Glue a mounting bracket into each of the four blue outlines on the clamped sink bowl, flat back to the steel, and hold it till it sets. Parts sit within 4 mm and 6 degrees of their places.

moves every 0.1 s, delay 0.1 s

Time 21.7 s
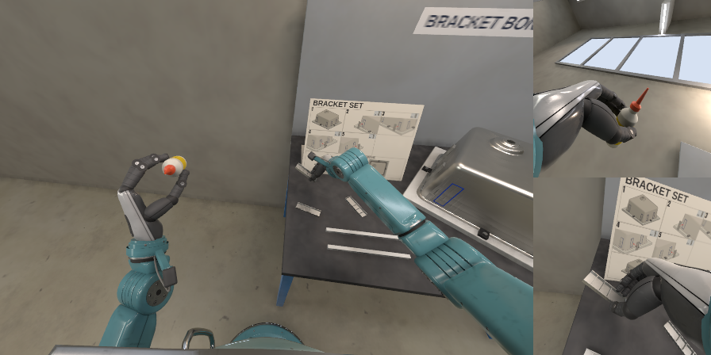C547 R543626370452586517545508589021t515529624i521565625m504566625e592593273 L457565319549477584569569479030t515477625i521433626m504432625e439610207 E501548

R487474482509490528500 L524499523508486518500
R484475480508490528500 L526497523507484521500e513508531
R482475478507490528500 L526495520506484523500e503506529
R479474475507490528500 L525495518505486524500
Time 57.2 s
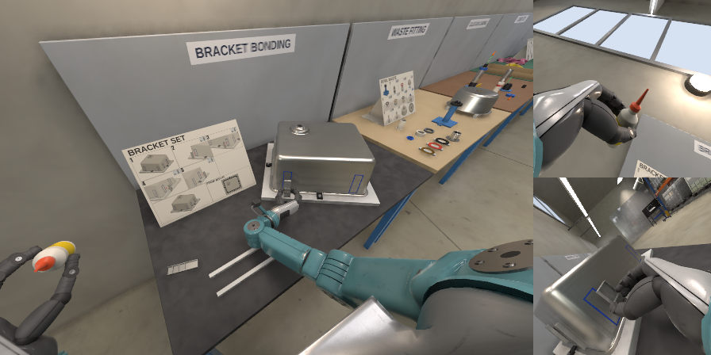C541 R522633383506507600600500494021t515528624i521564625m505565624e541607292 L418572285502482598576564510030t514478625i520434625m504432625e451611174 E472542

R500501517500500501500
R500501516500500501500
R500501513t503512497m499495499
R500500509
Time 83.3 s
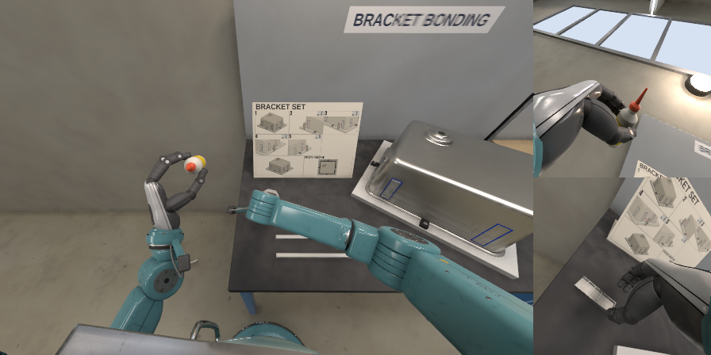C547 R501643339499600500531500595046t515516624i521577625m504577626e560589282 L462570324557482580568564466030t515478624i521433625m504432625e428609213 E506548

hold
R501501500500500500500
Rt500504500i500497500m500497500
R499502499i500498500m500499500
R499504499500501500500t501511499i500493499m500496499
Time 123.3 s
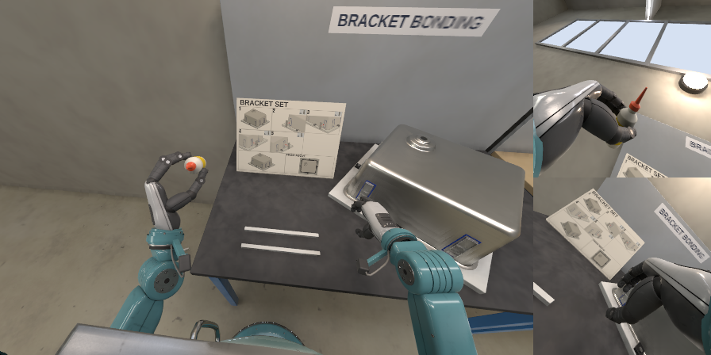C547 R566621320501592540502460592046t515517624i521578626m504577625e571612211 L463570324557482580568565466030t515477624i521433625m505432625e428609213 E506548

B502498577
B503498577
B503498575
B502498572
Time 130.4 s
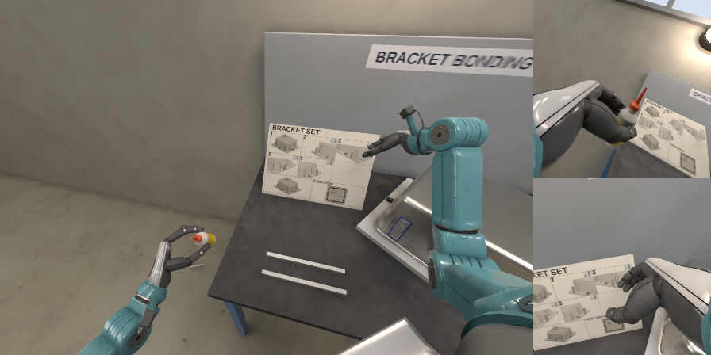C541 R578587373442574535559508581046t515517624i521578626m504577625e593601280 L462620321585517550542536417030t515477625i521433625m504432625e403604217 E480542

R459528471511479485500e499517459 L537534523475510505500
R458528472511479485500 L532527519479507504500
R458528472511479485500 L525519513484504504500
R457528472511480484500 L514510507491501503500
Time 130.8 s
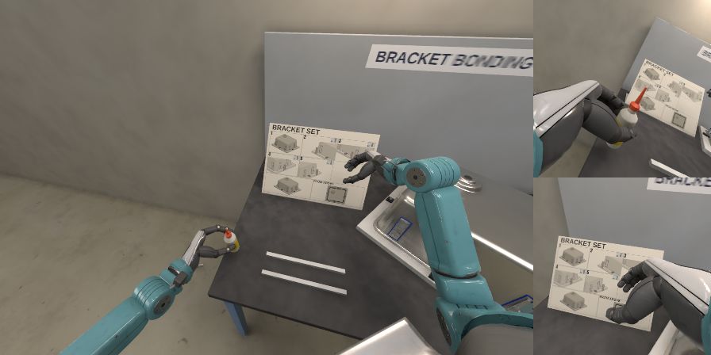C541 R560600361450581531530483594046t515517624i521578626m504577625e592607263 L476634329589535530529509405030t515477625i521433625m504432625e407603232 E480542

R456528472510481483500 L505503502497500501500
R455528472510482482500
R454528473510482481500
R453528474509482480500
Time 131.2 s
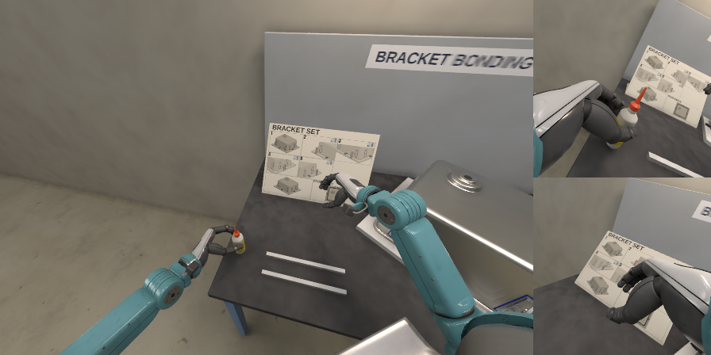C541 R542612349464588532496465593046t515517624i521578626m504577625e590609251 L478636330588538528529504404030t515477625i521433625m504432625e408604233 E480542

R454527475508484480500 Lt500491498m500503499
R461522479506487483500
R470515485504490488500
R484508493502494493500
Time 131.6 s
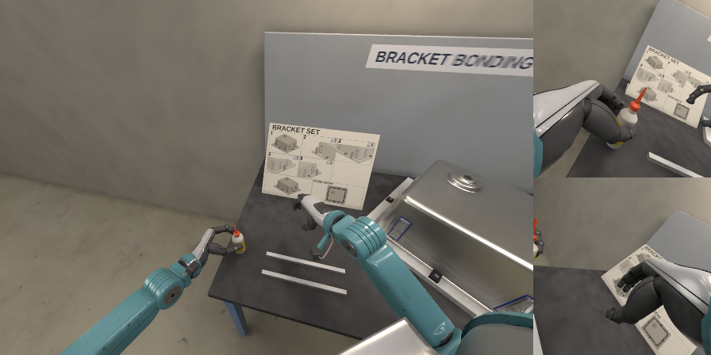C541 R524622340482592536466460585046t515517624i521578626m504577625e585612248 L478635330588538528529504404030t515477625i521433625m504432625e409604233 E480542

R495503498
hold
hold
L500501500
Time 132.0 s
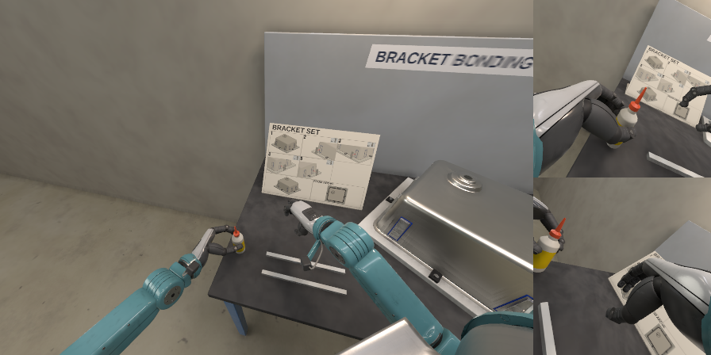C541 R522624338484592536461461583046t515517624i521578626m504577625e584612249 L478635330588538528529504404030t515477625i521433625m504432625e408604232 E480542

L500503500
L500505500
L500506500
L500505500
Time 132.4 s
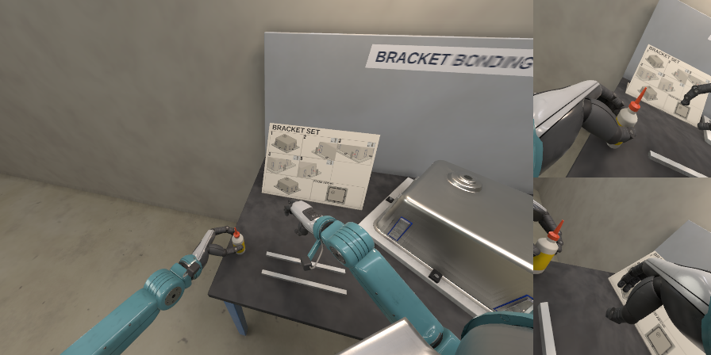C541 R522624339484592536461461583046t515517624i521578626m504577625e584612249 L478637330588538528529504404030t515477625i521433625m504432625e409604233 E480542

L500505500
L500504500
L500503500
L500503500
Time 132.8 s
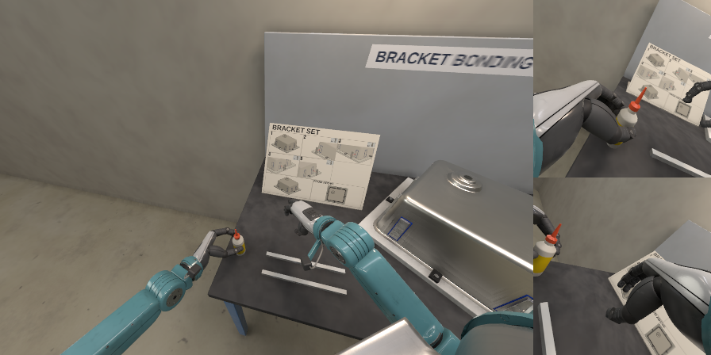C541 R522624339484592536461461583046t515517624i521578626m504577625e584612249 L478639330588538528529504404030t515477625i521433625m504432625e409603234 E480542

L500503500
L500504500
L500500500
hold
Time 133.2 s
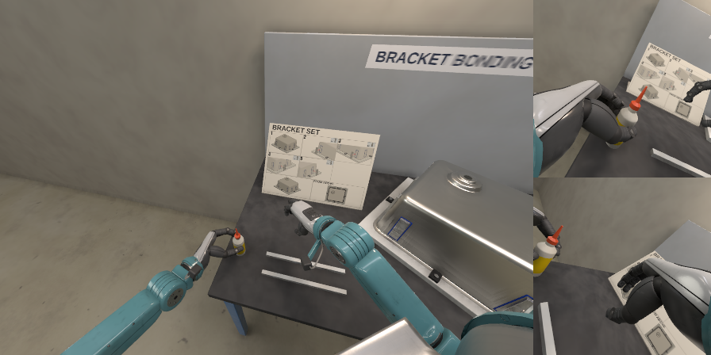C541 R522624339484592536461461583046t515517624i521578626m504577625e584612249 L479640331588538528529504404030t516477624i521433625m504432625e409603234 E480542

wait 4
Lt499494499i500504499m500502499
Lt500498500i500501500m500501500
Lt500501500i500499500m500499500
Lt500501500i500499500m500499500
Lt500502500i500498500m500498500
Lt500502500i500498500m500497500
Lt500506500i500493500m500493500
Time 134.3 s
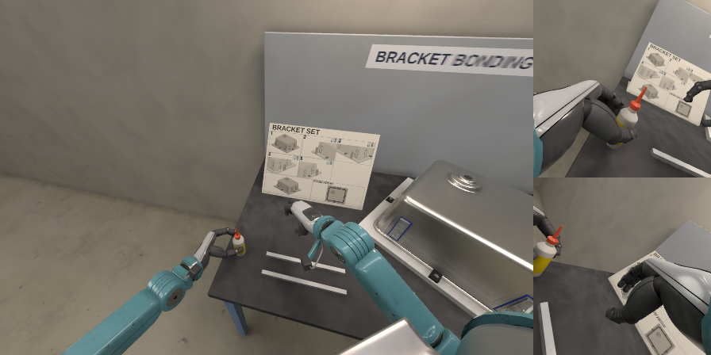C541 R522624339484592536461461583046t515517624i521578626m504577625e584612249 L479640330588538528529504404035t516480625i521430626m504429625e409603234 E480542

Lt500510500i500488500m500489500
Lt499510500i500488500m500489500
hold
hold
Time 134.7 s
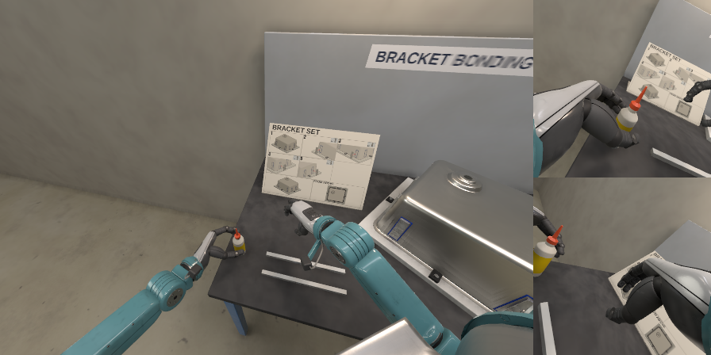C541 R522624339484592536461461583046t515517624i521578626m504577625e584612249 L479640330588538528529504404058t515490625i521417626m504417625e409603234 E480542

hold
Li500499500m500499500
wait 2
R498499499501499501500 L498499500
R490495495504496503500 L493497498
R479490490508492506500 L487494496
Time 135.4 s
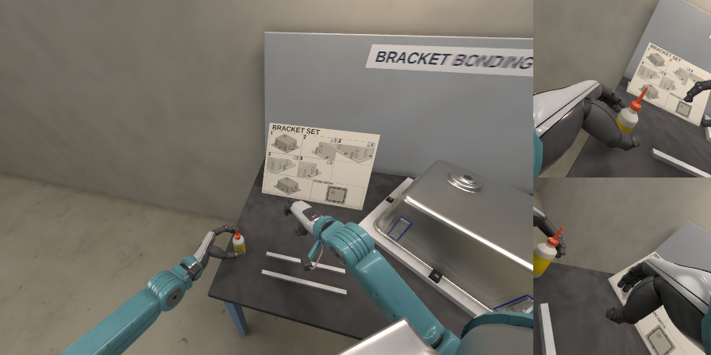C541 R520623338482591538460458581046t515517624i521578626m504577625e585612248 L477639330588538528529504404061t515491625i521416626m504416625e407603234 E480542

R466481486510485509500 L479490493
R456474484509478510500 L473488491
R453468486505473508500 L470487490
R454465487500472504500 L469487490501500500500
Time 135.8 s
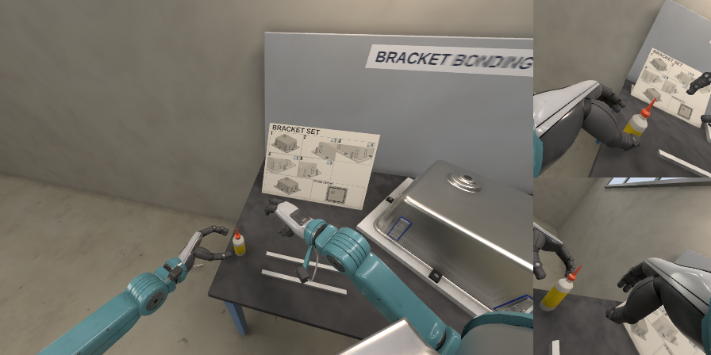C541 R502612332459582539445443561046t515517624i521578626m504577625e589609256 L466634327588538528529504404061t515491625i521416626m504416625e397597230 E480542

R454463487497473498500 L467490487510499503500
R455464487495475494500 L466493484520497507500
R462471487496482491500 L467495481521494512500
R471480488498490491500 L470496480517490516500
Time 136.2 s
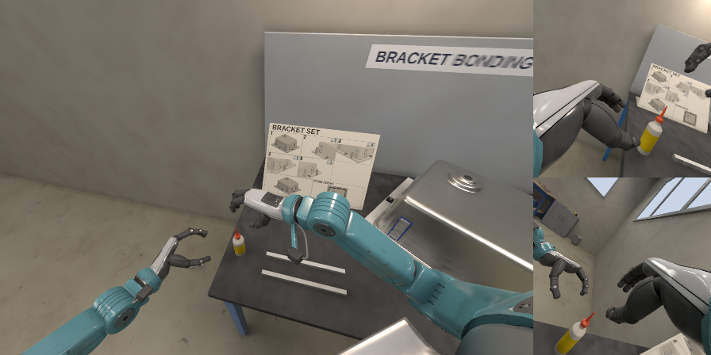C541 R483598325455587520424451542046t515517624i521578626m504577625e583604284 L452631321582539541532528409061t515491625i521416626m504416625e392595219 E480542

R483488492499496494500 L474497481511488519500
L478498483506487520500
R500499500500499500500 L480498484502486521500
L481498484498486522500
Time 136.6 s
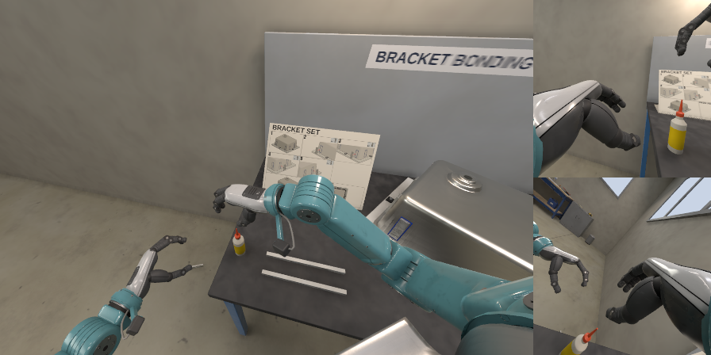C541 R479595323459589518420455539046t515517624i521578626m504577625e577603290 L441630314559555559536548420061t515491625i521416626m504416625e405604197 E480542

L481498485495486523500
L481497486493487523500
L481495487490488523500
L481492488488490522500
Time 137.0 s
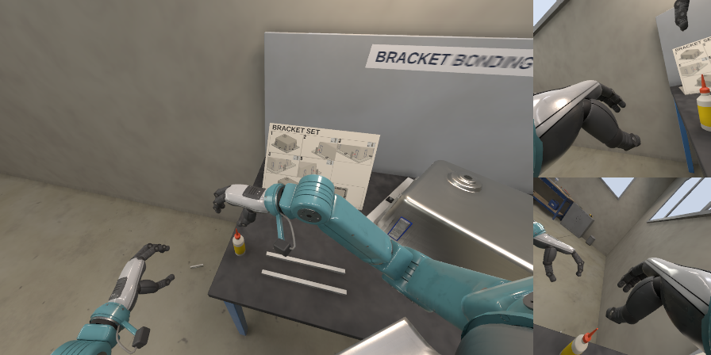C541 R479595323459589518420455539046t515517624i521578626m504577625e577603290 L431629307524576560533552421061t515491625i521416626m504416625e426611187 E480542

L479489489486492522500
L478487490485495521500
L479486492486497517500
L482487494488499511500
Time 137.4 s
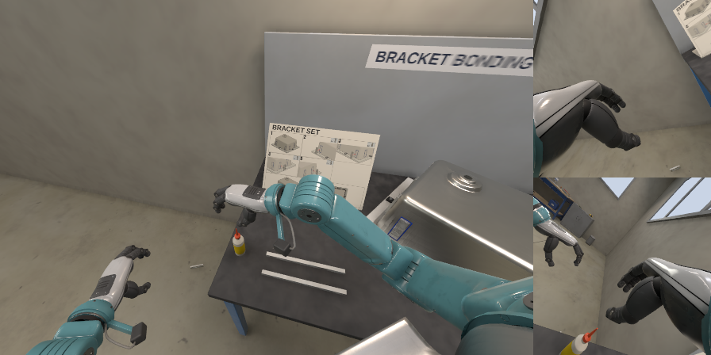C541 R479595323459589518420455539046t515517624i521578626m504577625e577603290 L421625302495590544526544414061t515491625i521416626m504416625e428612190 E480542

L489492496493500506500
hold
hold
hold
hold
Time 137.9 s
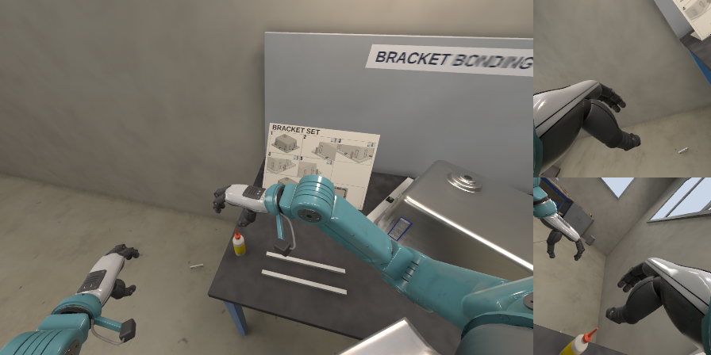C541 R479595323459589518420455539046t515517624i521578626m504577625e577603290 L418623301490592538523539411061t515491625i521416626m504416625e425612192 E480542

hold
L501500501
hold
L500501501
hold
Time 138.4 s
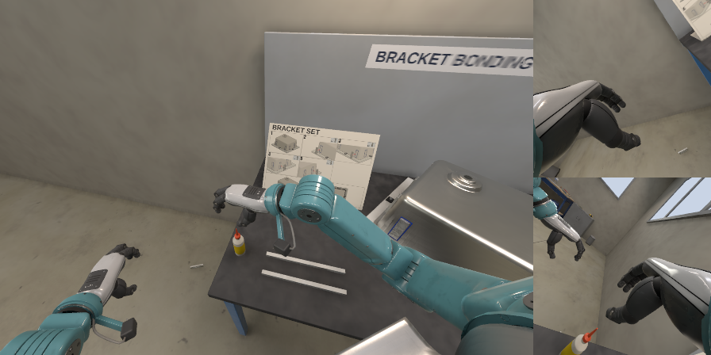C541 R479595323459589518420455539046t515517624i521578626m504577625e577603290 L418623301490592538523539411061t515491625i521416626m504416625e425612193 E480542

L500500500
hold
Re506494506
Re512488512
Re512488512
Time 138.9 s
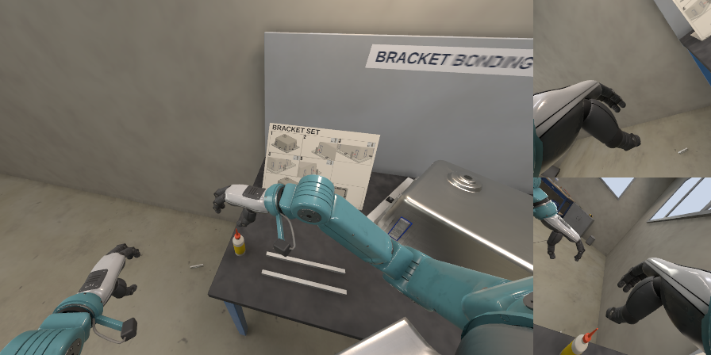C541 R479595323459589518420455539046t515517624i521578626m504577625e579600293 L418623301490592538523540411061t515491625i521416626m504416625e425612193 E480542

hold
R500500500
hold
hold
B501502500
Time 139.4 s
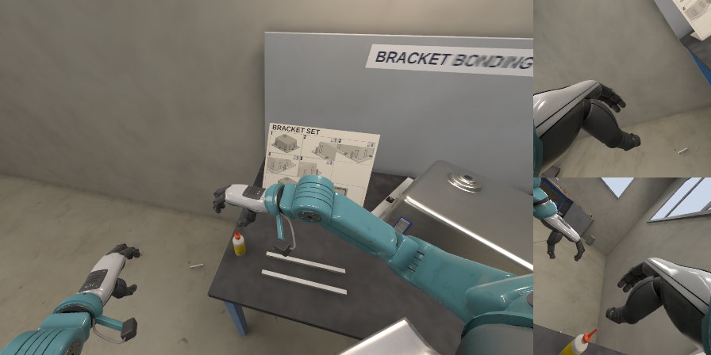C541 R479595323459589518420455539046t515517624i521578626m504577625e581599294 L418623301490592538523540411061t515491625i521416626m504416625e425612193 E480542

B503507500
B505514500
B508522500
B511529499
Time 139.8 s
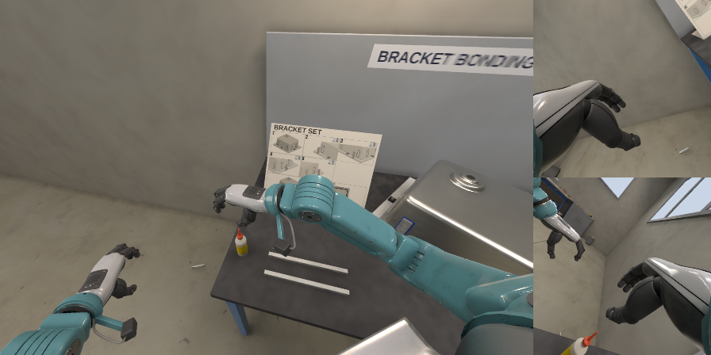C541 R479595323458589518420455539046t515517624i521578626m504577625e579599294 L418623301490592538523540411061t515491625i521416626m504416625e423612193 E480542

B514536499
B516542499
B518547500
B520552500
